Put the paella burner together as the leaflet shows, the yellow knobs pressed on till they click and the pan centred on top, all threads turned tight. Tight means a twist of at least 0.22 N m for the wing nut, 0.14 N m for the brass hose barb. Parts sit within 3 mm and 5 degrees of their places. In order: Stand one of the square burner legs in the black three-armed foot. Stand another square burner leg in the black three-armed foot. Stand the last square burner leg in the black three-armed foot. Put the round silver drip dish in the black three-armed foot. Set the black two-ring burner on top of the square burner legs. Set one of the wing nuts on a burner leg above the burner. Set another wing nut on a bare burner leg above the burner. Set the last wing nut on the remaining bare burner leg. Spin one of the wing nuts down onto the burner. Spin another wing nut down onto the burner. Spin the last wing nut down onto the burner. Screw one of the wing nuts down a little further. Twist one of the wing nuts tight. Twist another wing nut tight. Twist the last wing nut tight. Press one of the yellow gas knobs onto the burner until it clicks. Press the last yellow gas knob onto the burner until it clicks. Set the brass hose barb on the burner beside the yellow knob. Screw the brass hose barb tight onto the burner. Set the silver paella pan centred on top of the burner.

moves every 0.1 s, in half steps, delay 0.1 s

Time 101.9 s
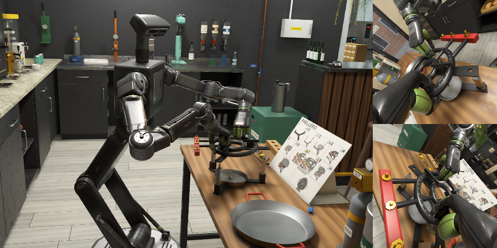C516 R540641625505600496578498563014t517532624i525562626m507561625r490543556l478541551e464618566 L568643664505600497531501595000t515458622i521445625m504450623r490457556l478458551e538602753

hold
Lt501478489i499519492m501507496
R499496502496498502500 L498500506496498502500
R500500503493498505500 L496510507493498505500
R500504503492496506500 L498518509492496506500t501479490i503520491m501508495
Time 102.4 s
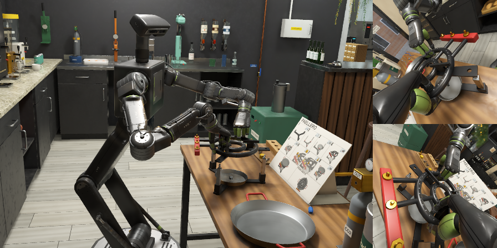C516 R540642625504600495578500563014t517532624i525562626m507561625r490543556l478541551e465618567 L567645665504600495531504595000t513457621i516445624m505450622r490457556l478458551e538603754

R500502503492496506500 L498518509492496506500
R499500502 L496510507
R500494500496498502500 Lt498479490i499517493
R497496500 L497496503497500500500i498516494
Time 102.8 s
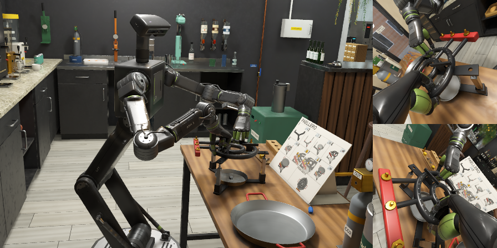C516 R541644625501600491576505565014t517532624i525562626m507561625r490543556l478541551e467618568 L567649665501600492528508596000t516458622i524446624m508451622r490457556l478458551e536606755

R497502500 L497502503t496478490i496513495
R497506500500500500500 L498506506t496477489i494511496m498506496
R500506500 L498506506i496516494m498508496
R499506502 L499506504i497517493
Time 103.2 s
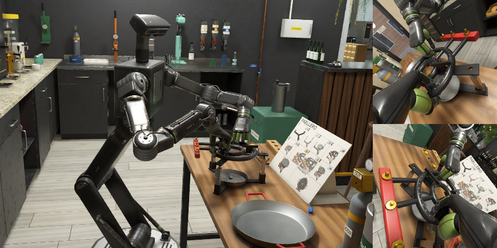C516 R541646625500600492576505565014t517532624i525562626m507561625r490543556l478541551e467619568 L567651665500600491528508596000t515458622i525445625m507451622r490457556l478458551e536608755

R499508502 L499508504
R497510500 L496510505t497477489i494516494
R498510499 L496512505
R498506499
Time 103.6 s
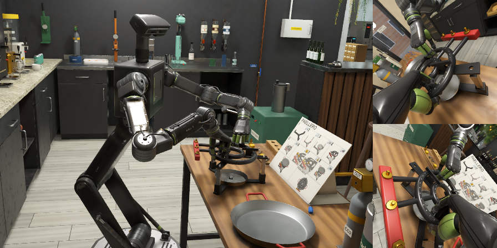C516 R540649625500600492576505565014t517532624i525562626m507561625r490543556l478541551e466620568 L567653665501600491527509596000t516458622i527446625m508452622r490457556l478458551e535609755

R499504502 L498510506
L499508507t498477489i494516493
hold
hold
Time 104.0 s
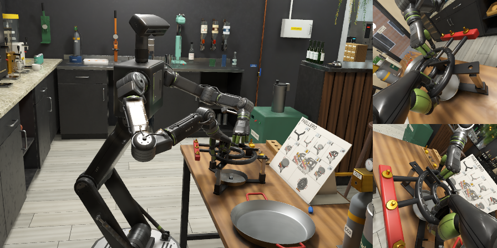C516 R541649625501600492576505565013t516532624i525561626m507561624r490543556l478541551e466620568 L567653665501600490528509596000t516457622i526447625m508452622r490457556l478458551e535609754

R497492500 L496498507i494515494
R497482500 L496486507
R499470502 L499474507i495516493m498508495
R497460500 L500462506i497519492
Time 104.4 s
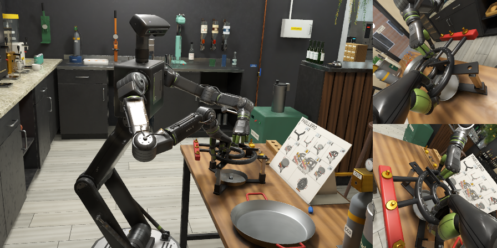C516 R541648625500600491576506565014t516532624i525561626m507561625r490543556l478541551e466620568 L567653665500600491528508596000t515457622i522446626m507452622r490457556l478458551e535609754

R496458502 L498460506i498520491
R494462500 L496464507t497477489
R497472500 L498474506i497519491
hold
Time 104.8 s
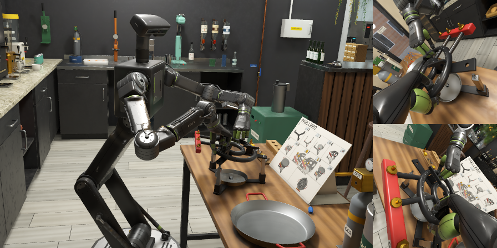C516 R541642625500600492576505565014t517533624i525562626m508562626r490543556l478541551e468617568 L567647665500600491528508596000t515458622i523447625m507452622r490457556l478458551e536606755

Li497517492
Li495513495
hold
R499492502497500495500 L498494506495502496500i496516493
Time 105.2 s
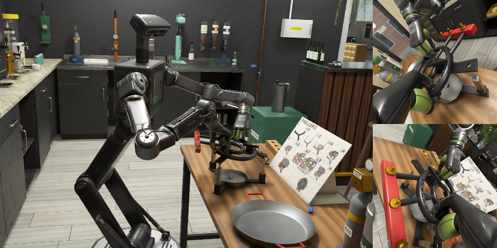C516 R540641625500600491576506565014t517533624i525562626m508562625r490543556l478541551e468617568 L567646665501600491527508596000t516457622i524446625m507453622r490457556l478458551e536606755

R499494502492500491500 L498496506492502491500t496478490i496518492e497502513
R496496502491500489500 L498498506491502489500
R495496503491500489500 L498498506491502489500i497519492
R495496503489500488500 L498498506489502491500i498520491
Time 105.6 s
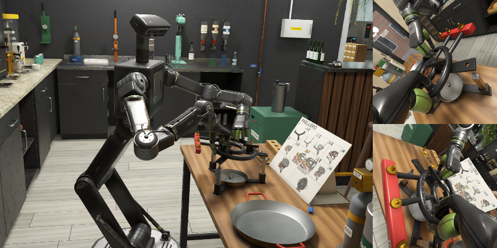C516 R540642625506599486576504564014t516533624i525562626m508562625r490543556l478541551e467618567 L567648665507599486529511595000t515457622i521446625m507453622r490457556l478458551e535607758

R496496502489500488500 L499498504488500490500t496477489
R496496502489500488500 L499500504489500488500i497518492
R496496502491500489500 L498500506491502489500i496516493
R496494502494500492500 L498496506492502493500t495477489i496517493
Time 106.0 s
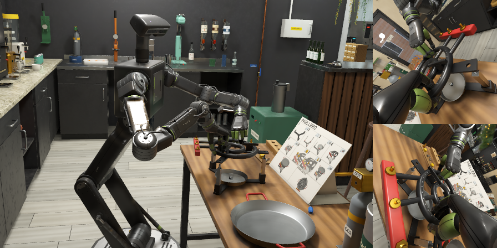C516 R540643625513597480577503564014t516533624i525562626m508562625r490543556l478541551e466618568 L567649664514597480529515594000t516458622i523447625m507453622r490457556l478458551e533610761

Rt500529487
R498496499 L498498506498502499500i494513495
R498502499 L499502504i494515494
R498504499 L499506504
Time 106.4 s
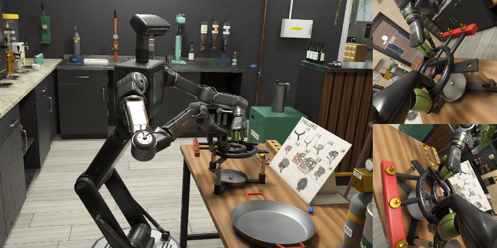C516 R540644626515597479577502564014t516533624i525562626m508562625r490543556l478541551e465619568 L567650664516596478529516594000t516458622i527446626m507453622r490457556l478458551e532611762

R498504499 L499506504
R498506499 L496508505
R498508499 L496508505
R498508499 L498510506
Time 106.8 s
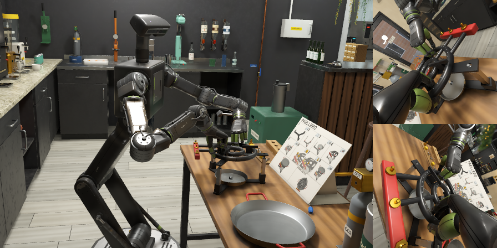C516 R540648626515597479577502564014t517533624i525562626m508562625r490543556l478541551e464620568 L567653664516596478529516594000t516458622i527446626m507453622r490457556l478458551e532613762

R498508499 L498510506
R498504499 L498506506
hold
hold
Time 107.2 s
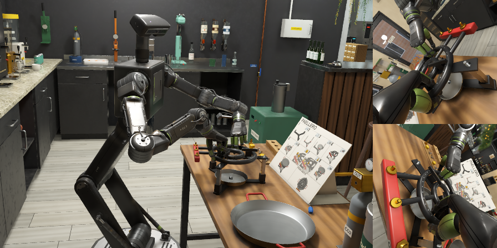C516 R540650625515597479577502564014t516533624i525562626m508562625r490543556l478541551e463621568 L568656664516596478529516594000t516458622i527446626m507453622r490457556l478458551e531614761

R498498499t500525490i497484494m498486493 L498498506t497481491i494514494m498506496
Rt500511497i498493498m499494498 Lt498492497i497506498m499503499
Rt500499500i500501500m500501500 Lt500501500i500499500m500499500
Rt500497500i500503500m501503500 Lt500503500i501497500m501497500
Rt500495500i500504500m500504500 Lt499505500i501496499m501496499
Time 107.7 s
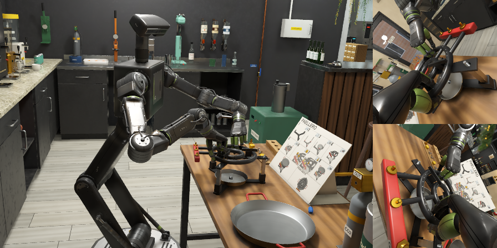C516 R540650625516596479577502564016t516532624i525563626m507563626r490543556l478541551e463621568 L567656664516596478529516594000t517458623i527445626m507452622r490457556l478458551e531614761

Rt499490500i500509499m500509499r500498503l500499502 Lt498516501i502484500m502483501r500502504l501502502
Ri499508499m499508499r500499503l500498505 Lt498516502i499483499m500477502l500501503
Rt499495500i499504500m499504500r500498506l500499504 Li497488499m500480502r500502507l501502505
Rr500499505 Lt499506501i496498500m498492502r500500504l500501503
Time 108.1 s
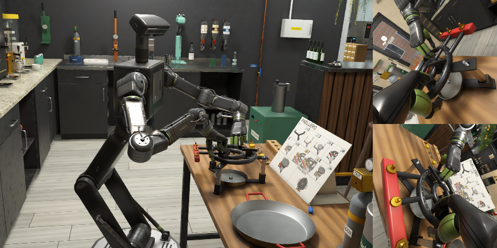C516 R540650625516596478577502564034t516523624i524572625m507572625r490542559l478540555e463621568 L568656665516596478530517594028t515474624i527428625m508432623r490459559l478459553e531614761

Rr500500504l501500502 Lr500500504
R499496502m499500500r500500502 Lm498498502l500500502
R499482502r500500502l500500502 L496482499r500500502
R499462502l500500502 L497462500r500500502
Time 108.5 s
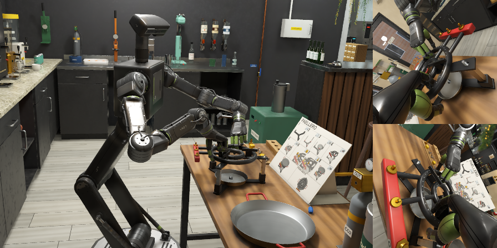C516 R540650625516596478577502564035t515522624i524572626m506571625r490541564l479540557e463621568 L568656665516596478530517594034t515477625i524428626m507429625r490459564l478460556e531614761

R499444502r500500502 L499442502l501500502e513470503
R499434502 L499434502m500501500r500501501e515464505
R497436503 L499436502
R497448503l501499501 L497448503l500501501
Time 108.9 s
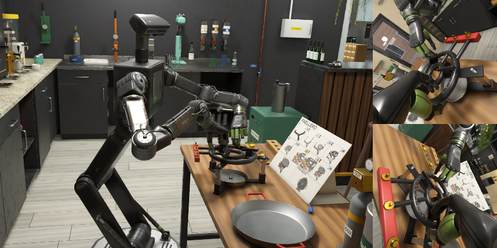C516 R540638625516596478577502564035t515522624i524572626m506571625r490541566l478540559e468616567 L567644665516596478530517594034t515478625i524429626m506428626r490460566l479460559e534607762

R499468502 L497468503
R499486502 L499486502
hold
hold
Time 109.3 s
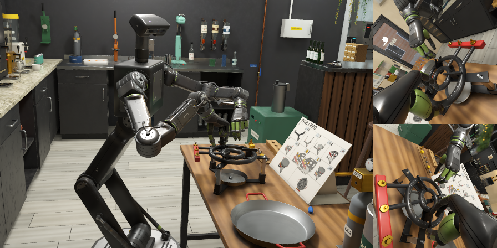C516 R540633625516596478577502564035t515522624i524572626m506571625r490541566l479539560e470615567 L567638665516596478530517594034t515478625i524429626m506429626r490460566l478461560e535605762

hold
hold
L496498502
R496496505 L496498505
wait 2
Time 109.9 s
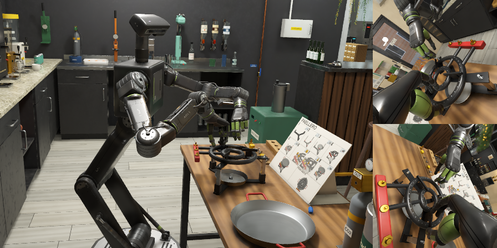C516 R540633625516596478577502564035t515522624i524572626m506571625r490541566l479539560e470615567 L567638665516596478530517594034t515478625i524429626m506429626r490460566l478461560e534606763

R499498502
hold
R497496495500500497500 L502500507498494499500t500497499i500502499m500502499
R491488479498496493500 L512508523497478497500t501487497i499507498m500506498r500500499l501499498
R484480457498488490500 L523516544494460495500t500497500i500501500m500501500r501500500l501500500
